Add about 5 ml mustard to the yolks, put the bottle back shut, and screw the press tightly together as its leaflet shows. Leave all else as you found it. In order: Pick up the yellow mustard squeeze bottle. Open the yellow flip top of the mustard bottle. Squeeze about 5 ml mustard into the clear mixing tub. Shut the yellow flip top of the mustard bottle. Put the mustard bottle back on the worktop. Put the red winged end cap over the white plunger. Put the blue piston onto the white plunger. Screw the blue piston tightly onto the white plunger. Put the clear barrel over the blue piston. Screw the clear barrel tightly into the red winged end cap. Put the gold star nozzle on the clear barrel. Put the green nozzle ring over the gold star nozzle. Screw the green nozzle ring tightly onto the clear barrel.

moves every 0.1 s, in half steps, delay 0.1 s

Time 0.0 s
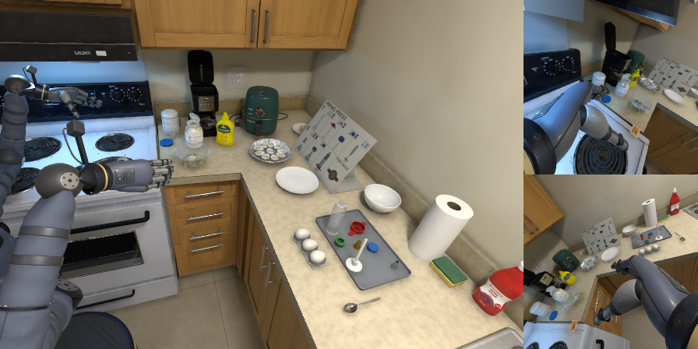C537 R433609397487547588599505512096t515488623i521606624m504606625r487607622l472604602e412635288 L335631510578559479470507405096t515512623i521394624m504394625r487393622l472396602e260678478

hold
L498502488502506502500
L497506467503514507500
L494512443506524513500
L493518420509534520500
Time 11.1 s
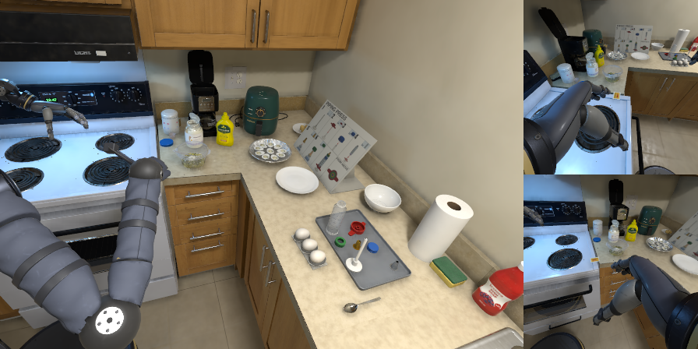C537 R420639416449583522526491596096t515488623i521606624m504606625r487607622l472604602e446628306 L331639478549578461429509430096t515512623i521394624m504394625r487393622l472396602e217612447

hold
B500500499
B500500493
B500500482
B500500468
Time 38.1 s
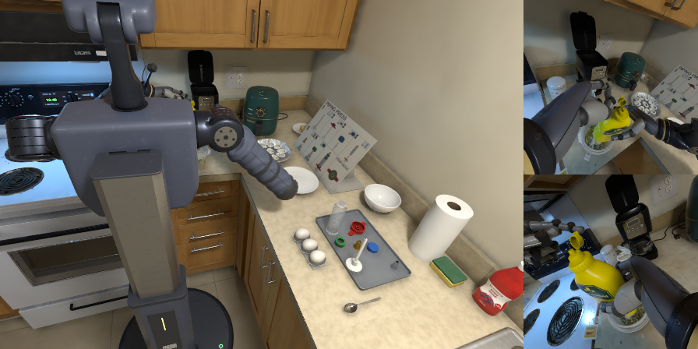C537 R436650520409542498497500600045t513513625i521573625m504573626r487573621l472569609e533657441 L428623517577564501502500400000t533422595i529390621m505460564r490463559l478462555e336640456

hold
hold
hold
L500498498
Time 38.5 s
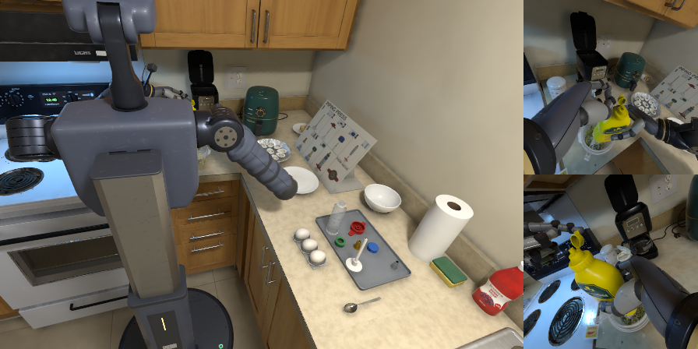C537 R436650520409542498497500600045t514513625i521573625m504573626r487573621l472569609e533657441 L428623517577564501502500400000t533422595i529390621m505460564r490463559l478462555e336640456

hold
hold
R512498512 L511498510
R527498526 L525498526
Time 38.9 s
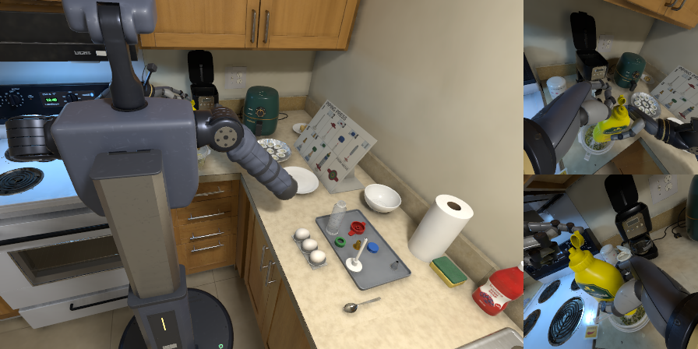C537 R436650521409542498497500600045t514513625i521573625m504573626r487573621l472569609e534656442 L429623517577564501502500400000t533422595i529390621m505460564r490463559l478462555e337640457

R540498542e521476519 L540500542
R549498552t503521497i500492499m500493498r501498500 L549500552e544482533
R544496547 L544500547e538480528
R532496533 L530498533
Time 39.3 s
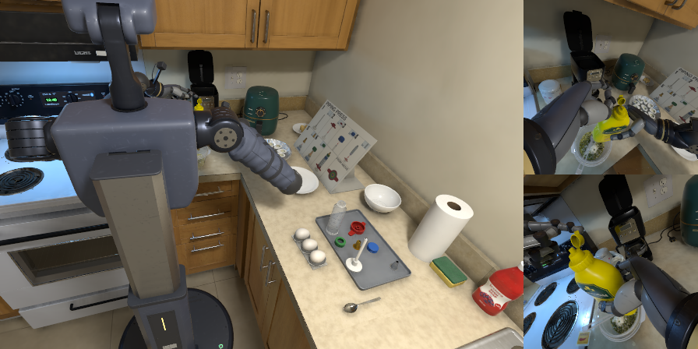C537 R445650530409542498497499600045t515513625i521573626m504573626r487573621l472569609e538650446 L438623527577564501501499400000t533422595i529390621m505460564r490463559l478462555e346636463

R514496514 L512498514
R504496503
hold
hold
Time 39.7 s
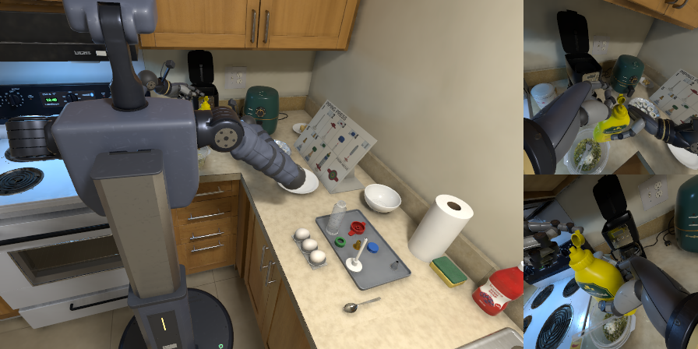C537 R448650534409542498497499600045t515513625i521573626m503573626r488573621l472569609e539649447 L440623530577564501501500400000t533422595i529390621m505460564r490463559l478462555e348635464

R502496500516502488500 L490498499
R504496503534506475500 L478496499
R502496500554508459500 L462492497
R500496500568510449500 L452490495
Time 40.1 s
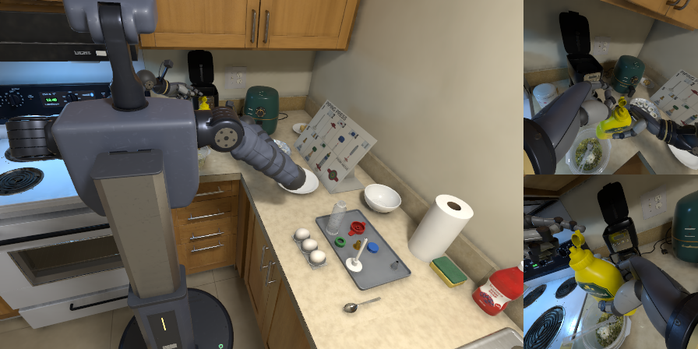C537 R449651535416553509499482598045t515513625i521573626m503573626r488573621l472569609e538651445 L437623530577564501502500400000t533422595i529390621m505460564r490463559l478462555e344635463

R500494500574512446500 L458492496
R500494498577512444500 L470494498
R501496496577512444500 L486496500
R501498496575512444500
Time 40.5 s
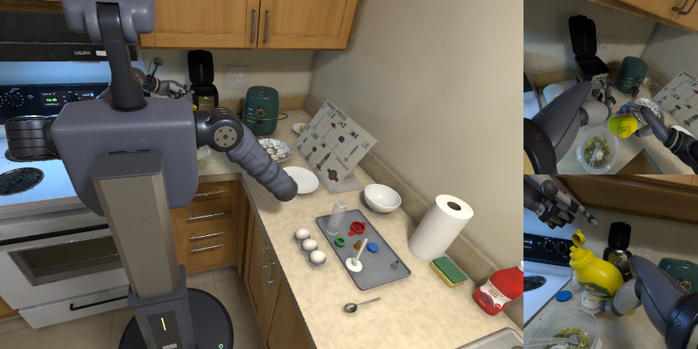C537 R450650536445566550488434574045t516513625i521573626m503573626r488572621l473568609e529662435 L429621530577564501502500400000t533422595i529390621m505460564r490463559l478462555e340635461

R499498494575512444500
R497498493577512444500
R495502493575512444500
R493504491575512444500t498521497m501494498r499498500
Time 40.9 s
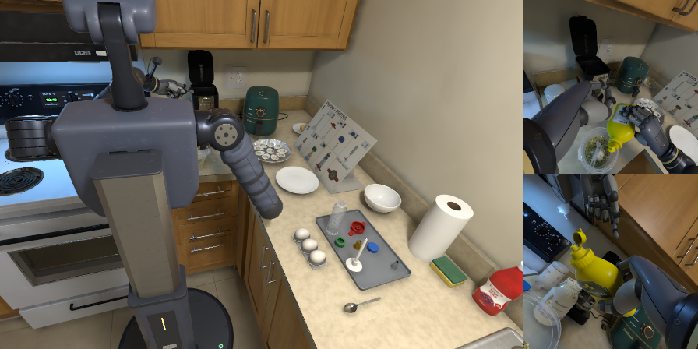C537 R451650537476543587459414531045t517513625i521573626m504573626r488572621l473568609e513671422 L429621530577564501502500400000t533422595i529390621m505460564r490463559l478462555e340635461

R491506491575510444500
R493510491572510446500
R495508493561508456500e439516491
R494504497543506468500
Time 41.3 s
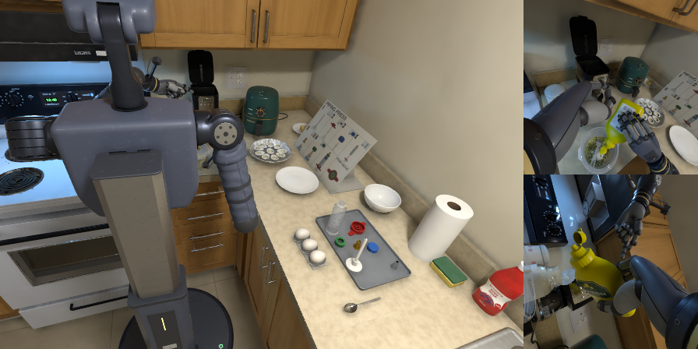C537 R451650536493496600427432492045t518513625i521573626m504572625r487571621l473568609e495676415 L429621530577564501502500400000t533422595i529390621m505460564r490463559l478462555e340635461

R498500500523504483500t496521496r500498500
R500498498507500495500
R500496498
hold
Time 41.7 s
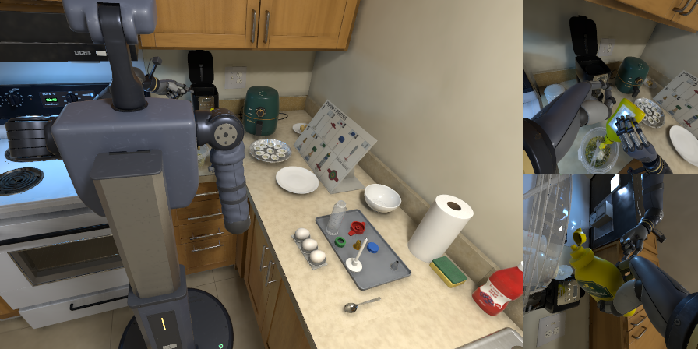C537 R450651535493483598420442484045t517513625i521573626m504573625r487571622l473568609e494677416 L429621530577564501502500400000t533422595i529390621m505460564r490463559l478462555e340635461

hold
hold
hold
hold
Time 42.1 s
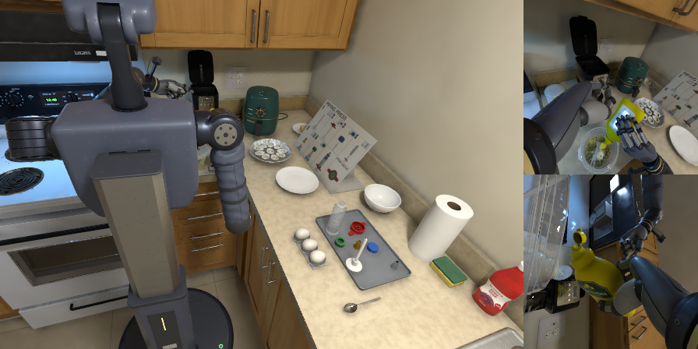C537 R450650536493483598420442484045t517513625i521573626m504573625r487571622l473568609e494677416 L429621530577564501502500400000t533422595i529390621m505460564r490463559l478462555e340635461

hold
Rt495521497r501497499
hold
hold
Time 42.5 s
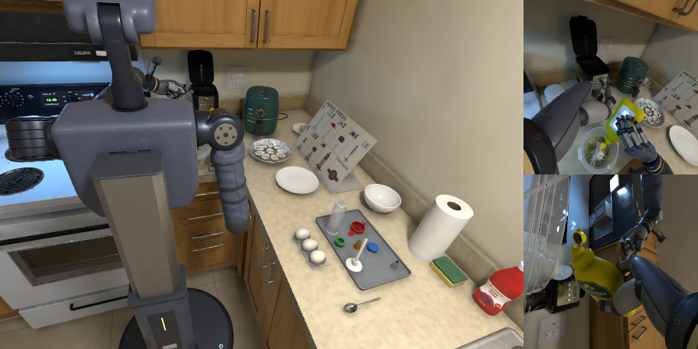C537 R450650535493483598420442484045t516513625i521573626m504573625r487571621l473568609e494677416 L429621530577564501502500400000t533422595i529390621m505460564r490463559l478462555e340635461

hold
hold
hold
hold
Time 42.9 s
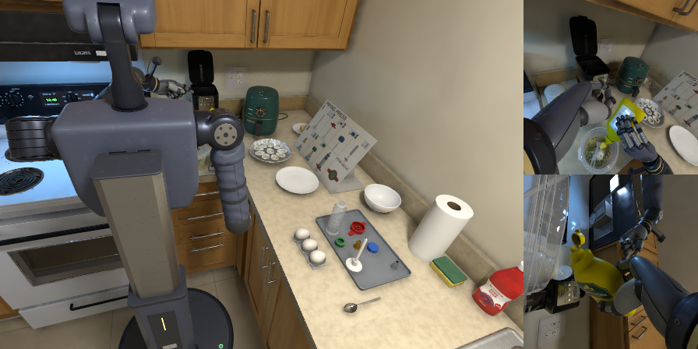C537 R450650535493483598420442484045t516512625i521573626m504572625r488571621l473568609e494677416 L429621530577564501502500400000t533422595i529390621m505460564r490463559l478462555e340635461

hold
hold
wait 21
Rt498531493i500488497m500492497
Rt498534492i500487496m500491497
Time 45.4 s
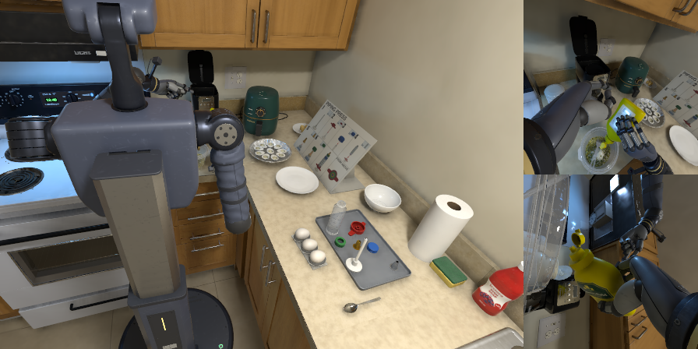C537 R450650535493483598420442484045t516512625i521572626m504572625r488571621l473568609e494677416 L429621530577564501502500400000t533422595i529390621m505460564r490463559l478462555e340635461

Rr500496499
Ri499487497
Rt498533493
hold
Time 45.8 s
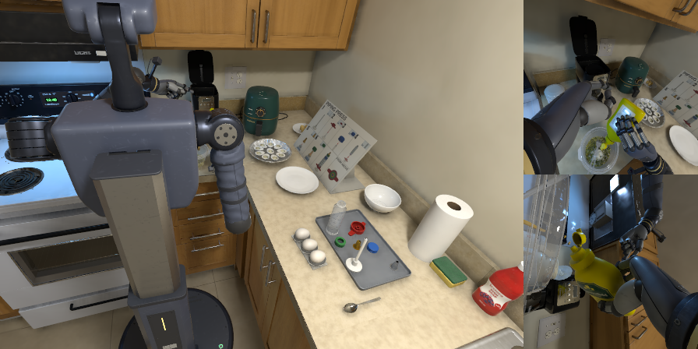C537 R450650535493483598420442484044t516513625i521572625m504572625r488571621l473568609e494677416 L429621530577564501502500400000t533422595i529390621m505460564r490463559l478462555e340635461

hold
hold
hold
hold
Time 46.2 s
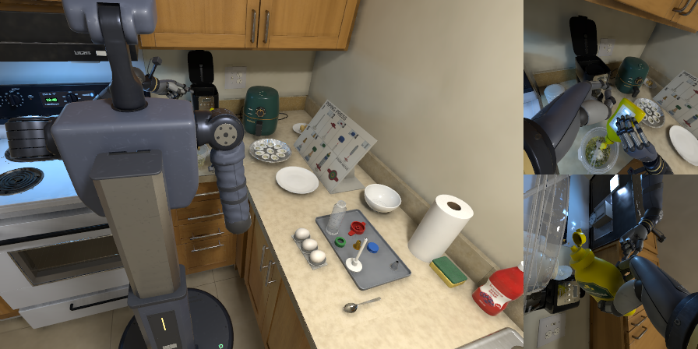C537 R450650535493483598420442484044t516513625i521572625m504572625r487571621l473568609e494677416 L429621530577564501502500400000t533422595i529390621m505460564r490463559l478462555e340635461

hold
hold
hold
hold
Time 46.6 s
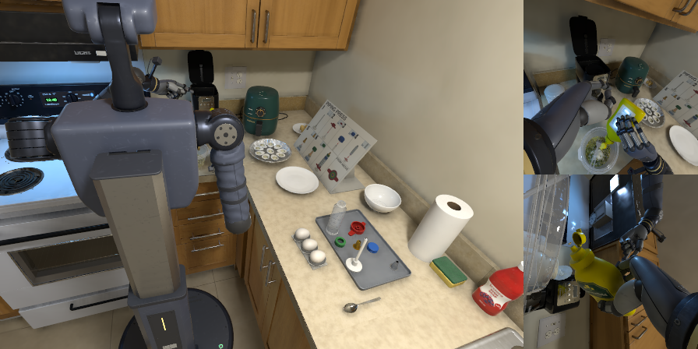C537 R450650535493483598420442484044t516513625i521572625m504572625r487571621l473568609e494677416 L429621530577564501502500400000t533422595i529390621m505460564r490463559l478462555e340635461

Rt497531493m500492498
Rt497528494i500489498r500497499
Rt496526495i500490498m500493498
Rt496525495
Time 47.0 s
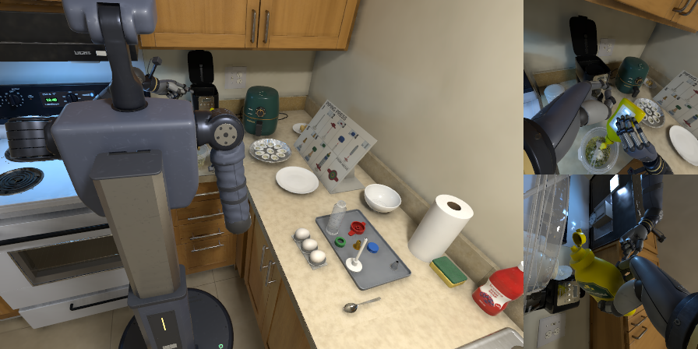C537 R450650535493483598420442484045t516513625i521573625m504572625r487571621l473568609e494677416 L429621530577564501502500400000t533422595i529390621m505460564r490463559l478462555e340635461

Rt496524495i500491498m501494498r500498500
Rt496523496
Rt496522496
Ri500492499
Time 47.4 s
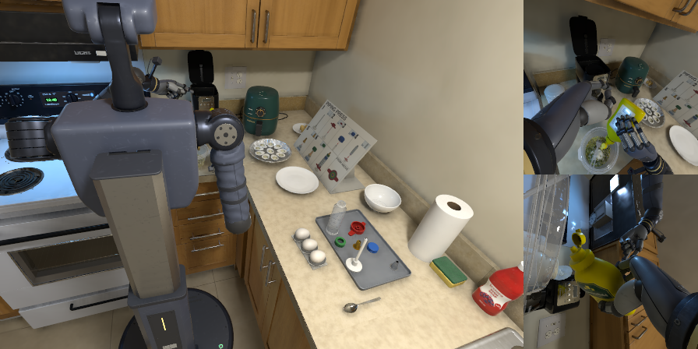C537 R450650535493483598420442484045t515513625i521572625m505573625r487572621l473568609e494677416 L429621530577564501502500400000t533422595i529390621m505460564r490463559l478462555e340635461

hold
Rt497522497
hold
hold
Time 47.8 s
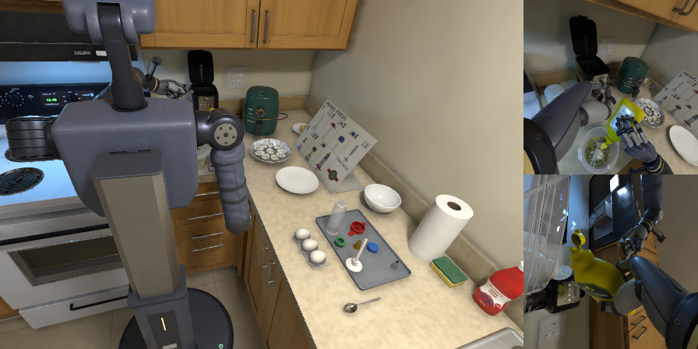C537 R450650535493483598420442484045t515512625i522572625m505573625r487572621l473568609e494677416 L429621530577564501502500400000t533422595i529390621m505460564r490463559l478462555e340635461

Ri499493499
hold
hold
hold
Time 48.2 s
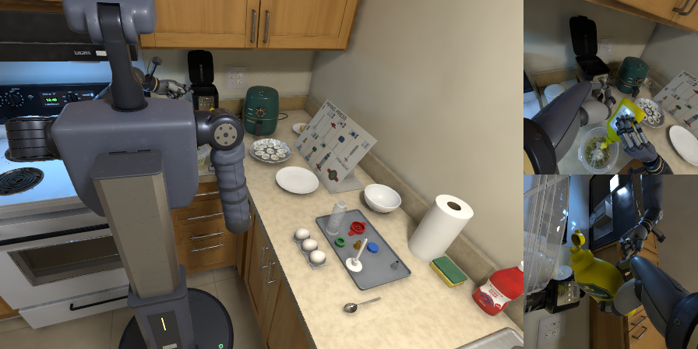C537 R450650535493483598420442484045t515512625i521572626m505573625r487572621l473568609e494677416 L429621530577564501502500400000t533422595i529390621m505460564r490463559l478462555e340635461

hold
hold
Rt498521497m499495499r501497499
hold
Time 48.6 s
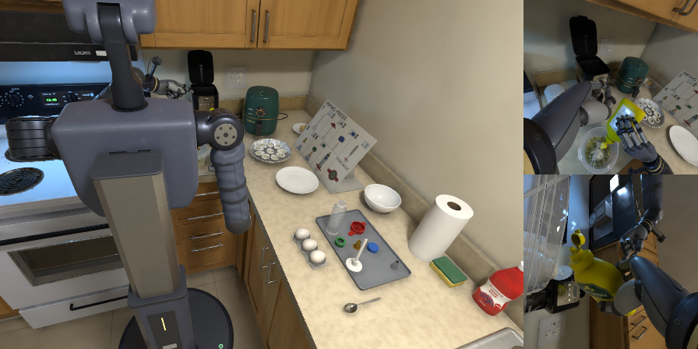C537 R450650535493483598420442484045t515512625i521573626m505573625r487572621l473568609e494677416 L429621530577564501502500400000t533422595i529390621m505460564r490463559l478462555e340635461

hold
hold
hold
hold
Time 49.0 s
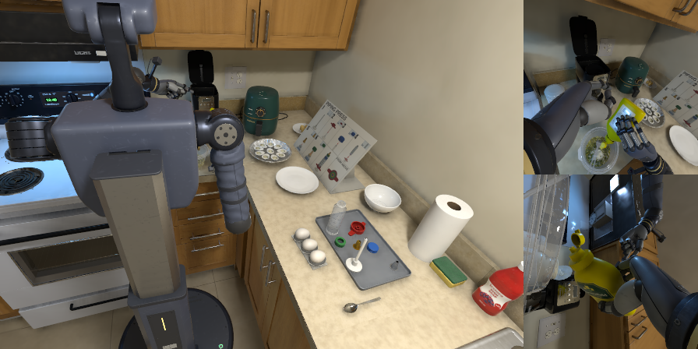C537 R450650535493483598420442484045t515512625i521573626m504573625r488571621l473568609e494677416 L429621530577564501502500400000t533422595i529390621m505460564r490463559l478462555e340635461

hold
hold
hold
hold
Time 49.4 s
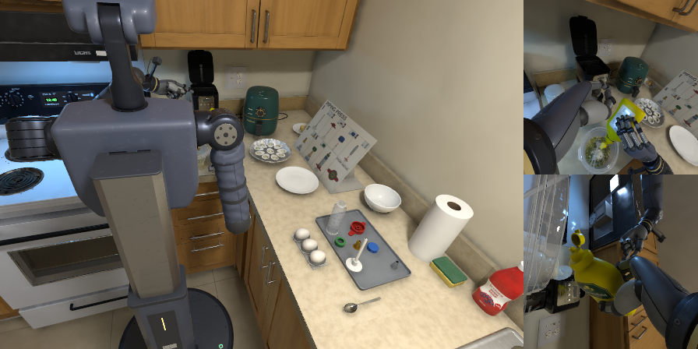C537 R450650535493483598420442484045t515512625i521573626m504573625r488571621l473568609e494677416 L429621530577564501502500400000t533422595i529390621m505460564r490463559l478462555e340635461

hold
hold
hold
hold
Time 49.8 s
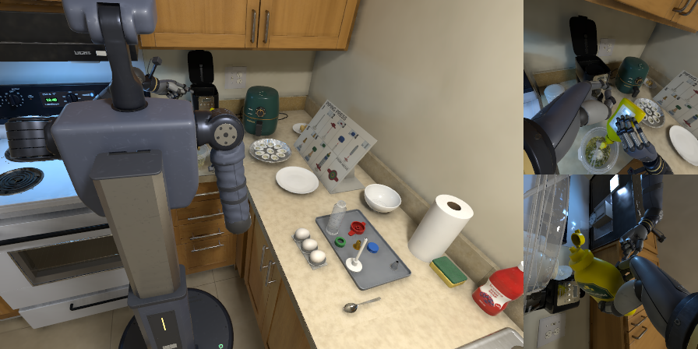C537 R450650535493483598420442484045t515512625i521573626m504573625r488571621l473568609e494677416 L429621530577564501502500400000t533422595i529390621m505460564r490463559l478462555e340635461

hold
hold
hold
hold
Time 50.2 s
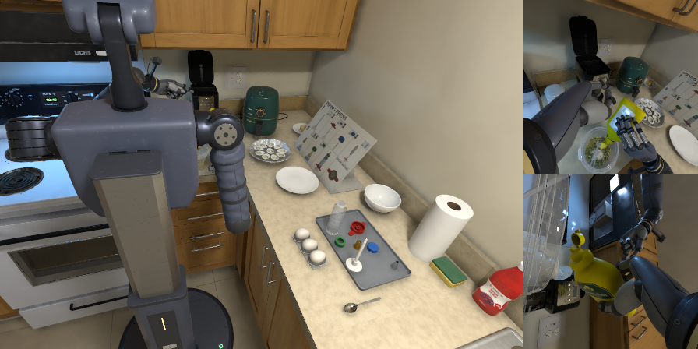C537 R450650535493483598420442484045t515512625i521573626m504573625r488571621l473568609e494677416 L429621530577564501502500400000t533422595i529390621m505460564r490463559l478462555e340635461

hold
hold
hold
hold
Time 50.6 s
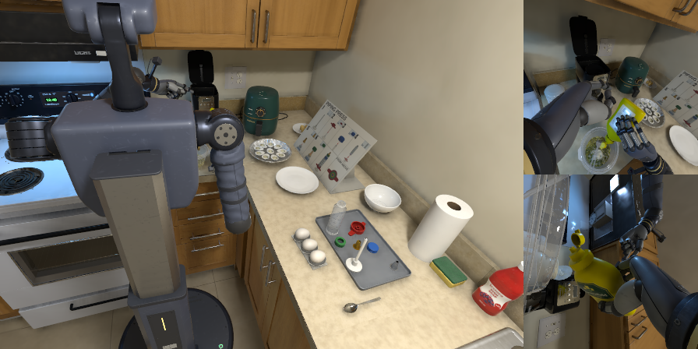C537 R450650535493483598420442484045t515512625i521573626m504573625r488571621l473568609e494677416 L429621530577564501502500400000t533422595i529390621m505460564r490463559l478462555e340635461

hold
Rt499521497r500498500
hold
hold
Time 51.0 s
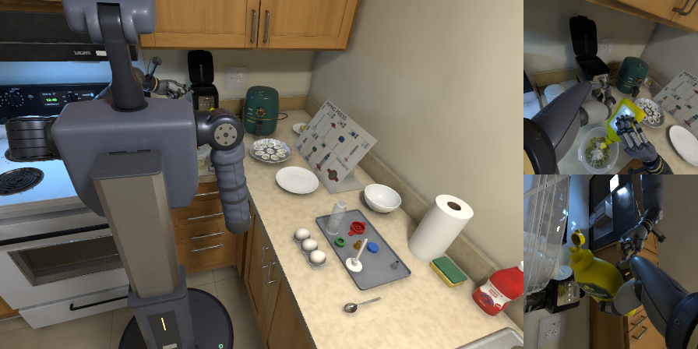C537 R450650535493483598420442484045t516512625i521573626m504573625r488572621l473568609e494677416 L429621530577564501502500400000t533422595i529390621m505460564r490463559l478462555e340635461

hold
hold
hold
hold
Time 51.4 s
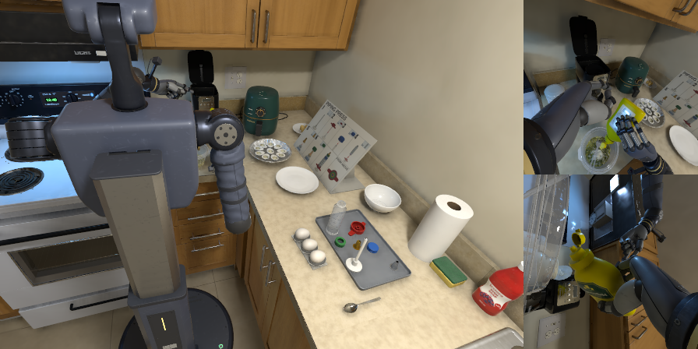C537 R450650535493483598420442484045t516513625i521573626m504573625r488572621l473568609e494677416 L429621530577564501502500400000t533422595i529390621m505460564r490463559l478462555e340635461

hold
hold
hold
hold
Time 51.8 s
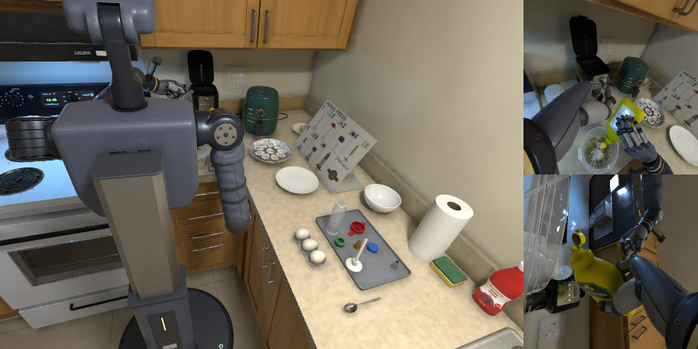C537 R450650535493483598420442484045t516513625i521573626m504573625r488572621l473568609e494677416 L429621530577564501502500400000t533422595i529390621m505460564r490463559l478462555e340635461

hold
hold
hold
hold
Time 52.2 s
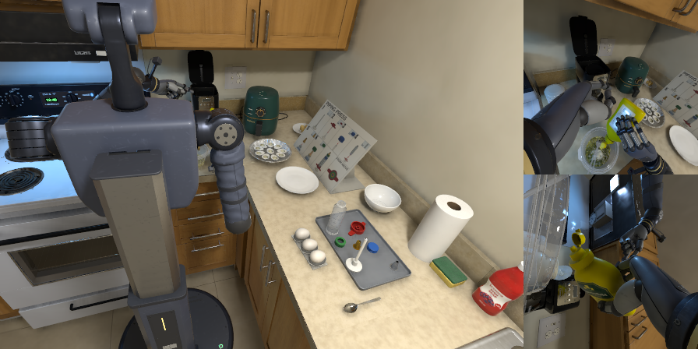C537 R450650535493483598420442484045t516513625i521573626m504573625r488572621l473568609e494677416 L429621530577564501502500400000t533422595i529390621m505460564r490463559l478462555e340635461

hold
hold
hold
hold
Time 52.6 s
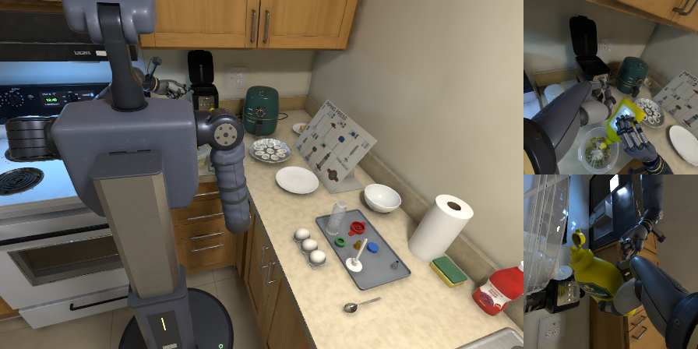C537 R450650535493483598420442484045t516513625i521573626m504573625r488572621l473568609e494677416 L429621530577564501502500400000t533422595i529390621m505460564r490463559l478462555e340635461

hold
hold
hold
hold
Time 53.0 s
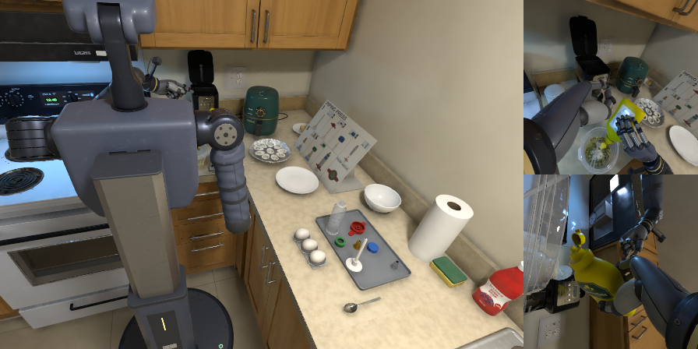C537 R450650535493483598420442484045t516513625i521573626m504573625r488572621l473568609e494677416 L429621530577564501502500400000t533422595i529390621m505460564r490463559l478462555e340635461

hold
hold
hold
hold
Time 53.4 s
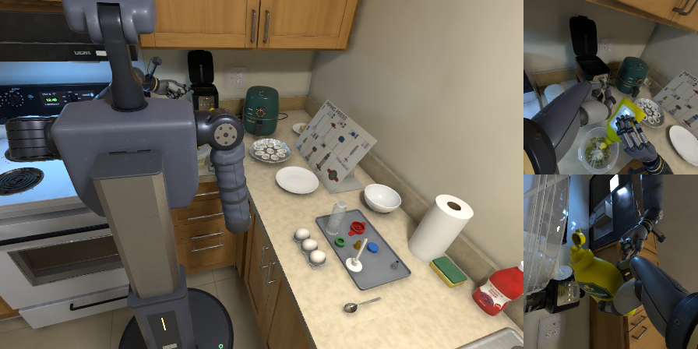C537 R450650535493483598420442484045t516513625i521573626m504573625r488572621l473568609e494677416 L429621530577564501502500400000t533422595i529390621m505460564r490463559l478462555e340635461

hold
hold
R500494500486498510500
R502490502466494525500
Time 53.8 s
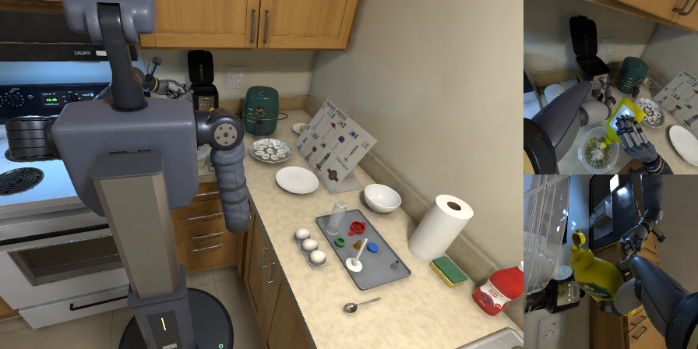C537 R450650536493487599422439486045t516512625i521573626m504573625r488571621l473568609e495677416 L429621530577564501502500400000t533422595i529390621m505460564r490463559l478462555e340635461

R506488503448492539500
R508486503434490549500t497521496i500492498m501494498r500497499
R508488503428488554500
R505490505425488556500
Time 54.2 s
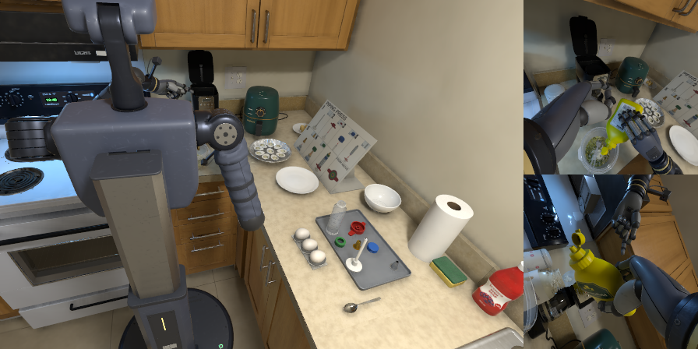C537 R451650537480535591453415523045t515512625i521572625m505572625r488571621l473568609e511672420 L429621530577564501502500400000t533422595i529390621m505460564r490463559l478462555e340635461

R505492505425488556500
R503494505425488556500 L502500498502498500500
R502496502426488554500 L517504494502494500500
R502496500426488554500t500522497i500494499m500496499r500498499 L537506493500488500500
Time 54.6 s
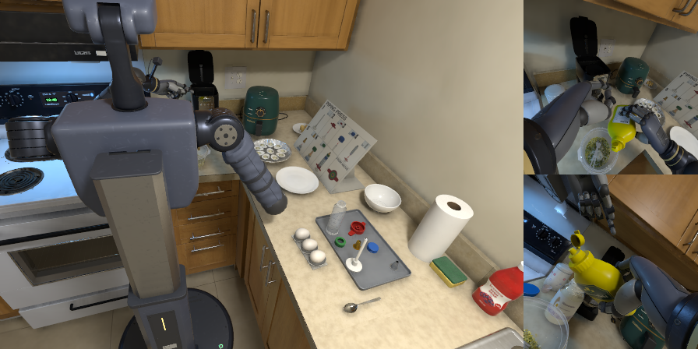C537 R451651537454563563480424562045t514512624i521572625m505572625r488571621l473568609e528663434 L431622530577564503504500400000t533422595i529390621m505460564r490463559l478462555e341636461

R502496498425490556500 L553508496500488500500
R502498498425490556500 L557512500500492500500
R500498498425488556500 L534508501
R497498495428488554500e537448538 L510502499
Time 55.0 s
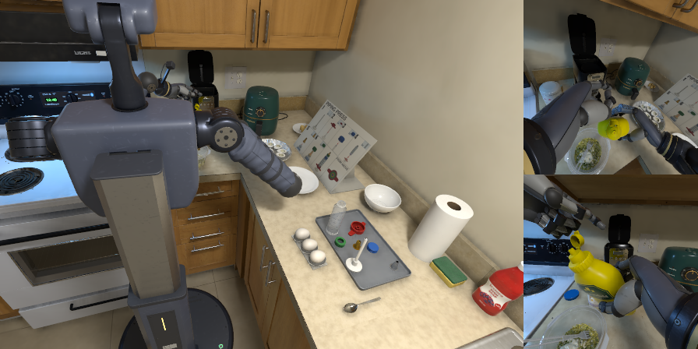C537 R450651535423561520498466594045t513512624i521572625m504573625r487572621l473568609e539651444 L441624530576564508510500400000t533422595i529390621m505460564r490463559l478462555e349637464

R495496495441492544500t502522497m500495499r500498500
R495496493457494530500
R499494496477496517500
hold
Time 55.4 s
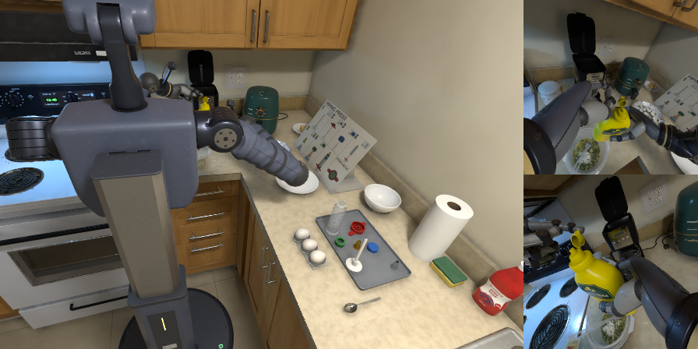C537 R448650533410543498497499600045t514513625i521573625m504573626r487573621l472569609e542646448 L441624530576564508510500401000t533422595i529390621m505460564r490463559l478462555e349637464

hold
Rt503521497i499492498
hold
hold
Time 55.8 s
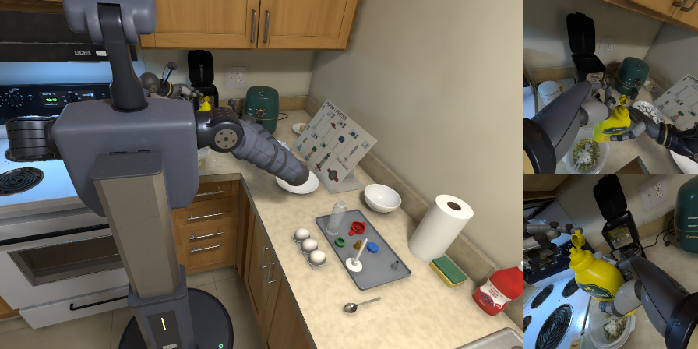C537 R448650534410543498497499600045t514513625i520573625m504573626r487573621l472569609e542646448 L441624530576564508510500401000t533422595i529390621m505460564r490463559l478462555e349637464

hold
hold
hold
hold
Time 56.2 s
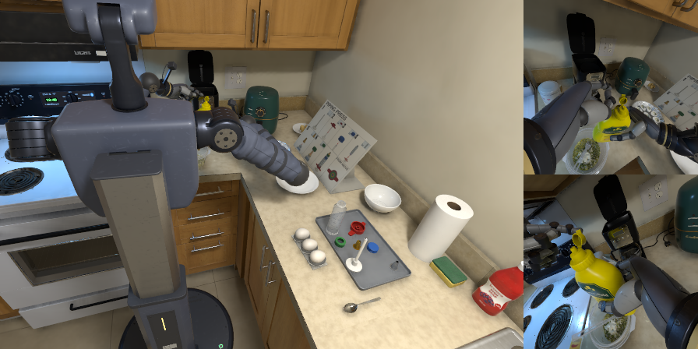C537 R448650534410543498497499600045t514513625i520573625m504573626r487573621l472569609e542646448 L441624530576564508510500401000t533422595i529390621m505460564r490463559l478462555e349637464

hold
hold
hold
hold
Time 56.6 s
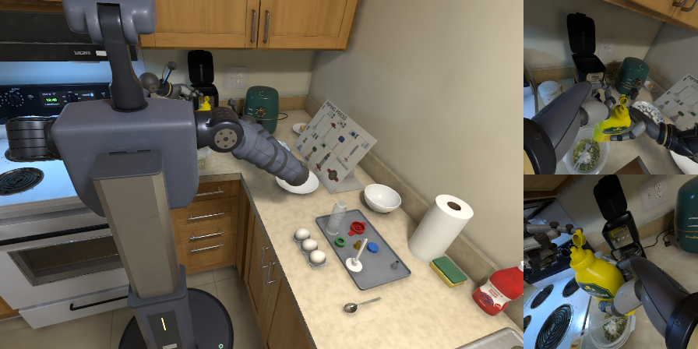C537 R448650534410543498497499600045t514513625i520573625m504573626r487573621l472569609e542646448 L441624530576564508510500401000t533422595i529390621m505460564r490463559l478462555e349637464

hold
hold
hold
hold
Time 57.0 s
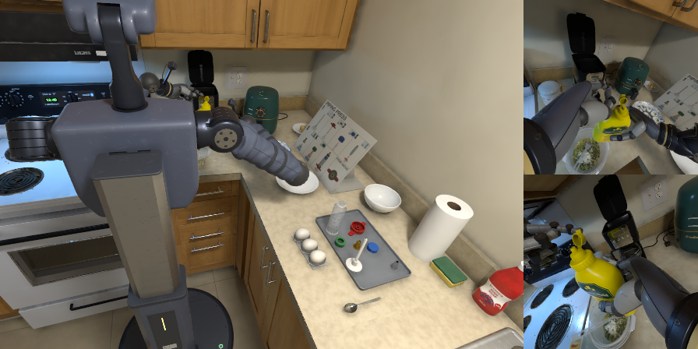C537 R448650534410543498497499600045t514513625i520573625m504573626r487573621l472569609e542646448 L441624530576564508510500401000t533422595i529390621m505460564r490463559l478462555e349637464

Rt503521497m500493498
hold
hold
hold
